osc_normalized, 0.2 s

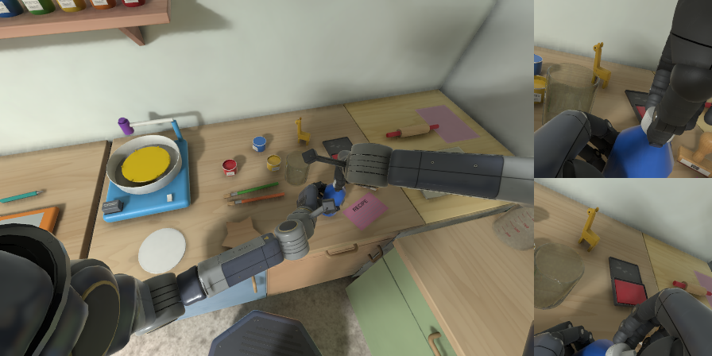R 506 -96 148, 0 0 -100, 100 -8 0, 20, tips 13 29 124, 20 64 125, 4 65 126, -12 59 122, -28 61 110. L 504 -95 65, 42 -70 -57, -87 -49 -3, 48, tips 16 -16 125, 21 -79 125, 4 -78 126, -12 -73 122, -27 -72 109. Camera 105 14 665, 58 12 -80, 20 -98 0

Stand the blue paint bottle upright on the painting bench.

[0.005, -0.001, -0.001, -0.003, -0.005, -0.372, 0.89, 0.000, -0.011, 0.012, 0.003, 0.009, 0.006, 0.000, 0.000, 0.000, 0.000, 0.000, 0.000, 0.000, 0.000, 0.000, 0.002, 0.000, 0.001, -0.003, 0.003, 0.010, 0.31, 0.000, 0.000, 0.000, 0.000, 0.000, 0.000, 0.000, 0.000, 0.000, 0.000, 0.000, 0.000, 0.000, 0.000, 0.000]
